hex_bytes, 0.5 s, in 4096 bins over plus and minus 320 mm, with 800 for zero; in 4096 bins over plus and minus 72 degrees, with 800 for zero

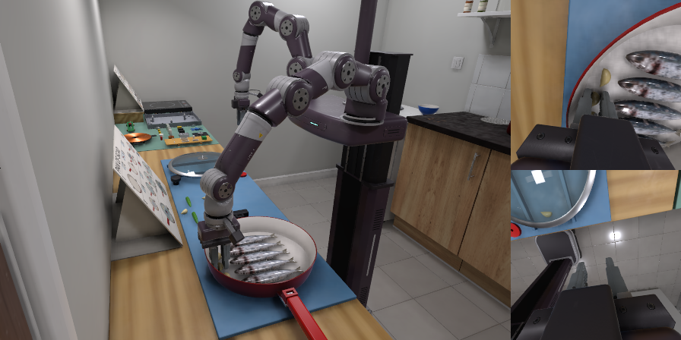R -56 406 1530, 1 100 0, -36 1 93, 35. L -79 549 681, 0 100 0, 92 0 38, 18. Base. Camera 577, 1 39 92, 100 -2 0

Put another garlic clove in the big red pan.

8027FE7FF800800800A188FC8416AA80080080099C800800800
